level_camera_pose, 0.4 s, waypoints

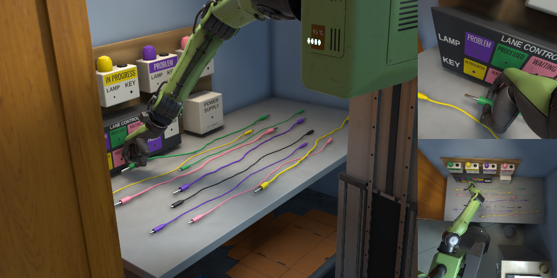R -251 599 1356, -14 95 -27, -73 8 68, 2, tips 18 34 106, 19 57 108, 6 45 63, -10 43 56. Base. Camera 1455, -2 36 93, 100 6 0
R437650589486595473427508568002t500500500i500500500m500500500r500500500 B500500500

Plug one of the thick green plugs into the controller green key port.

R443637579468594510454475585000t502517490i502484489m500499500
